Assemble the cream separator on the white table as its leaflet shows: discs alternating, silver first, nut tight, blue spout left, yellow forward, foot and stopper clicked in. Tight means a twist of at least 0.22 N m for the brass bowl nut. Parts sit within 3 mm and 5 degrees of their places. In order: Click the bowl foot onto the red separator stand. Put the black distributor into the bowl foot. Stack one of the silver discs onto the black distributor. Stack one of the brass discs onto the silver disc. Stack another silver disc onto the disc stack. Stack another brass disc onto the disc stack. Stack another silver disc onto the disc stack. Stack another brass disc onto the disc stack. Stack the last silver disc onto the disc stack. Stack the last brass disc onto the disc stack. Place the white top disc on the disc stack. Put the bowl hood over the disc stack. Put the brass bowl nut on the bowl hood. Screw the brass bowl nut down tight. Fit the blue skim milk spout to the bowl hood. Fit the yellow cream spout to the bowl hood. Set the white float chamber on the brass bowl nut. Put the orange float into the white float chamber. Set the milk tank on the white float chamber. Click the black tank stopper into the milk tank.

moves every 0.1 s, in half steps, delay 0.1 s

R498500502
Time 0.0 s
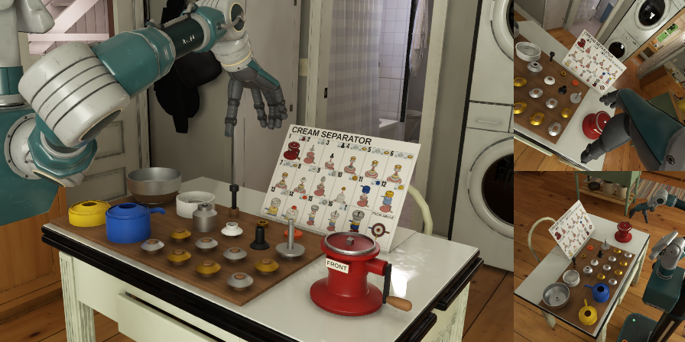C516 R497547494500600500560500580096t515488623i521606624m504606625r487607622l472604602e445520405

B503502505
B510505514
B516507521
B513506517
hold
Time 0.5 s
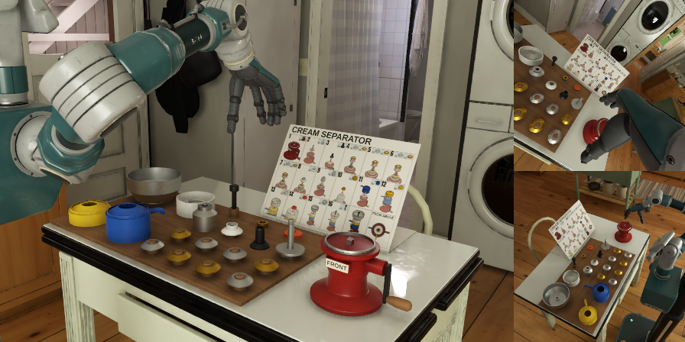C516 R498547505500600500556500583096t515488623i521606624m504606625r487607622l472604602e449520412

hold
hold
hold
hold
hold
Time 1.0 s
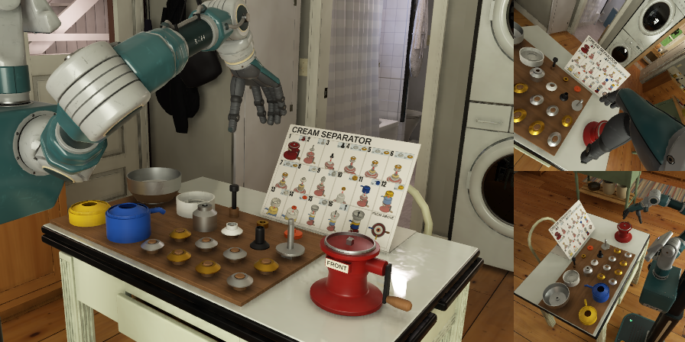C516 R498547505500600500556500583096t515488623i521606624m504606625r487607622l472604602e450520414

hold
hold
hold
R498496500
R498490502e502492500
R498480502e502482500
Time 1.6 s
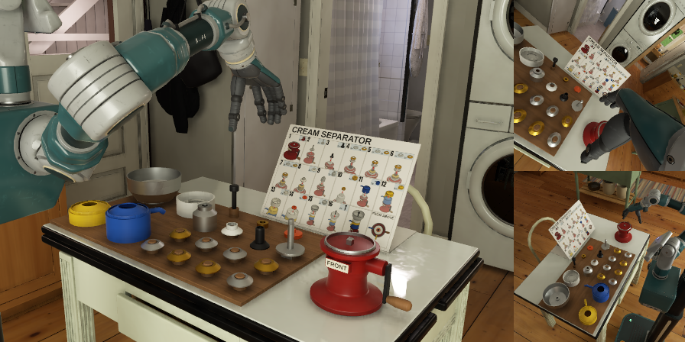C516 R498547506500600500556500583096t515488623i521606624m504606625r487607622l472604602e450520414

R496470503e500472498
R496460501e500464500
R498450500e502460500
R498446502e502458502
R498456502e502462500
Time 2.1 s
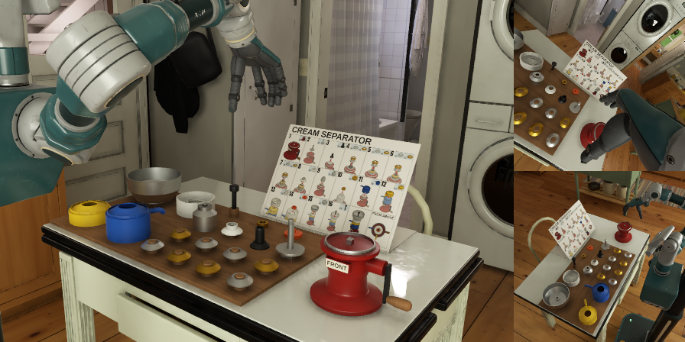C516 R498536506500600500556500583096t515488623i521606624m504606625r487607622l472604602e450511414

R498458502e502462498
R498458500e502460498
R496458501e500460498
R496458503e500460500
R498458502e502462500
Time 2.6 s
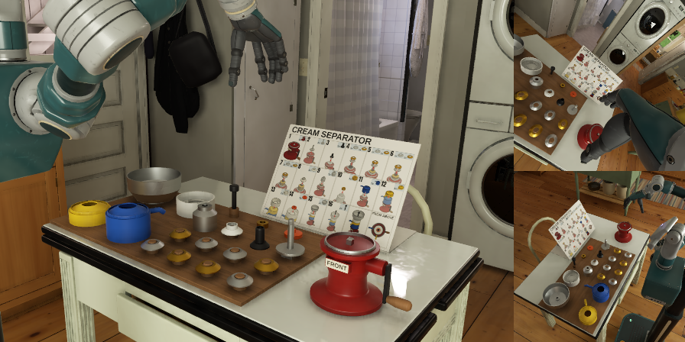C516 R498524506500600500556500583096t515488623i521606624m504606625r487607622l472604602e450499414

R498458502e502462500
R498458500e502462500
R498458500e500462498
R498458502e500462500
R496462503e502464500
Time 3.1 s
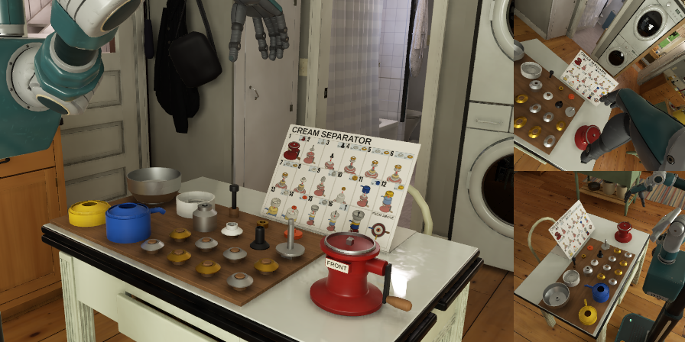C516 R498514506500600500556500583096t515488623i521606624m504606625r487607622l472604602e450488414

R496460503e502464498
R498460500e502462498
R498456500e500460500
R498460502e500462500
R496462503e502466500
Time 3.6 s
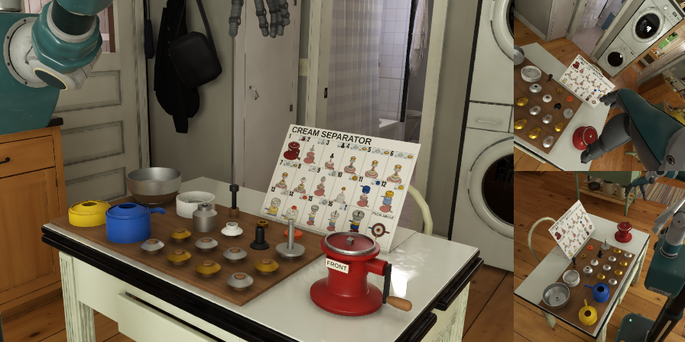C516 R498501506500600500556500583096t515488623i521606624m504606625r487607622l472604602e450477414

R496464503e502466498
R498470500e499466496
R498482500e499476496
hold
hold
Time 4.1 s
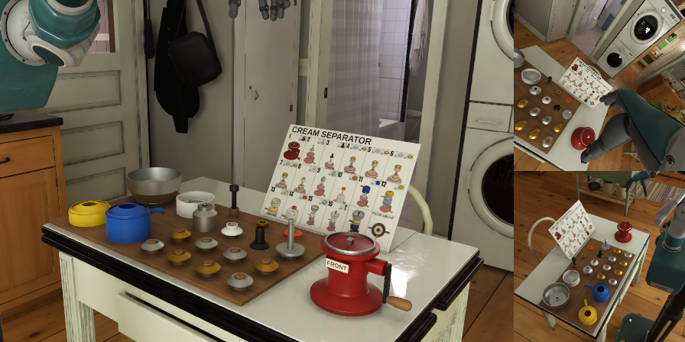C516 R498494506500600500556500583096t515488623i521606624m504606625r487607622l472604602e450467414

R498498502
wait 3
Rr500499500
Ri501500500m501500500r500480501l501492504
Ri502500500m502500500r501448487l503463506
Rr502437457l507439486
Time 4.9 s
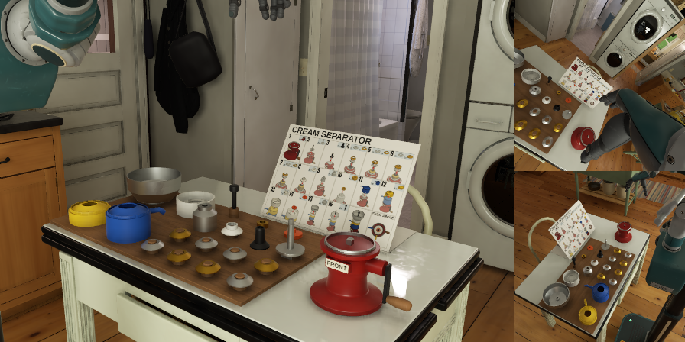C516 R498494506500600500556500583096t515488623i521606624m504606625r487602622l472603603e450467414

Ri502500500r502457447l507445457
Rr502485460l504472453
Rr501498486l501496471
Rr500500498l500501493
R498504502t500502501i500494501m500497500r500500497l501501497
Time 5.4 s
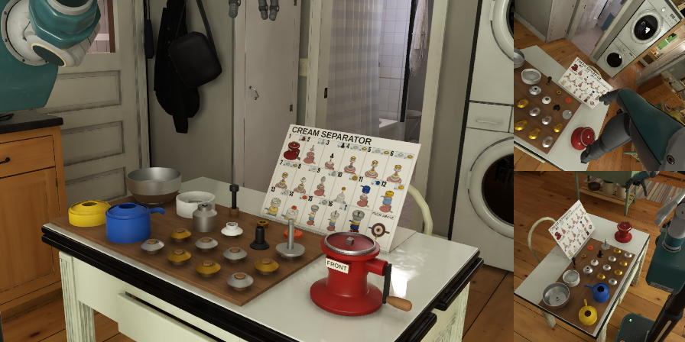C516 R498494506500600500556500583096t515488623i524605624m506606625r490540569l478538563e450467414

R504526511500506500500t500508501i500489501m500492500l500500498
R512554520500514500500t500511501i500486501m500488500
R518578529500518500500t500512501i500488500m500488500
R521592535500522498500t500512500i500489500m500488500
R521600537500522498500t500512500i500489500m500488500
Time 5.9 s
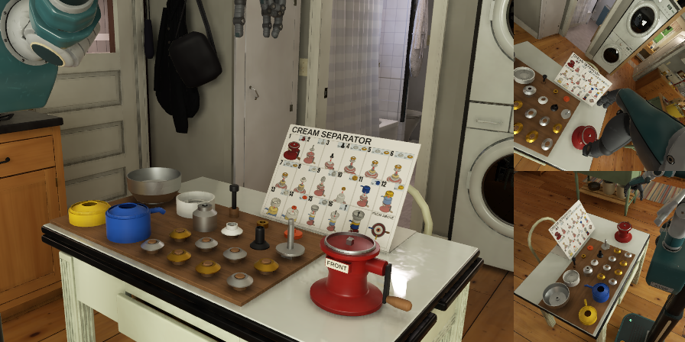C516 R501505509499600500563501578079t515499624i524591626m506595625r490540567l479539560e452466416

R521602537500522498500t500512500i500490500m500488500
R521602537500524500500t500510500i500496500m501490500
R521600537500524500500t500504500i500497500m501495500
R521600537502524498500t500503500m500497500
R523600534502524498500i500497500m500498500
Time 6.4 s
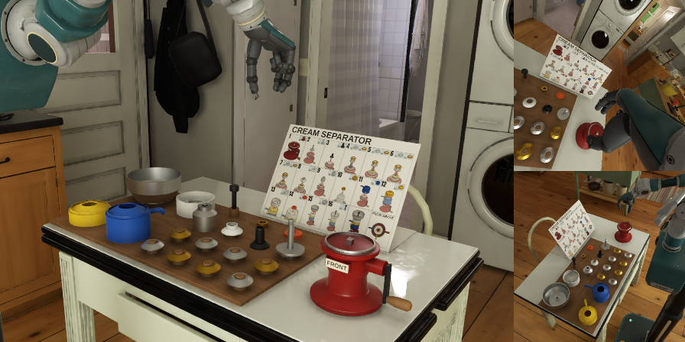C516 R506530518499600499577501564050t515514624i524579626m506579625r490540566l479539560e465462426

R523600534500522498500t500511499i499493499m500493499r500500497l500500498
R523600534500522498500t500502500i500499500m500499500r500500499l501500500
R521602535500524498500t500499500i500502500m500501500
R520602533500524498500r500500501l500500501
R520600533500524498500m500502500r500500501
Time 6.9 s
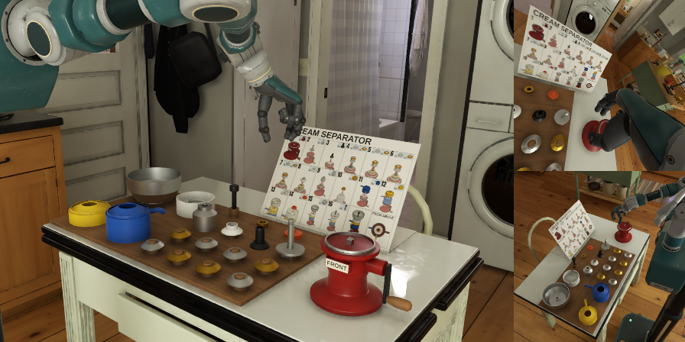C516 R513560528499600500590501544042t515518624i524576625m506576625r490540565l479539559e486489437

R520600533500524498500e507668539
R520602533500524498500
R520600533500524498500
R518596531500522498500
R518590529500520498500
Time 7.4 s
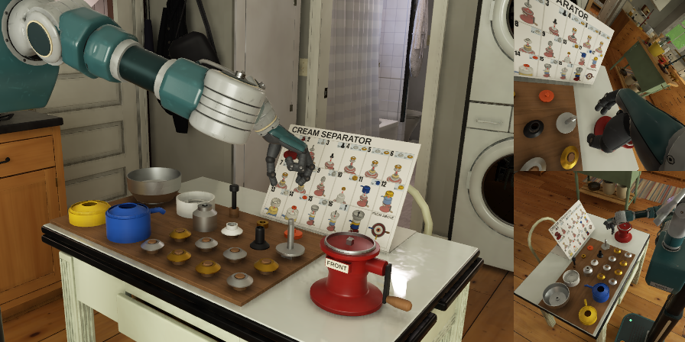C516 R519588538499600500597501523047t515516624i524578625m506578625r490540566l478539560e488532448

R515574524500518498500
R512556518500514500500
R508536511502508500500
R503520506502504498500
R498508502500502498500
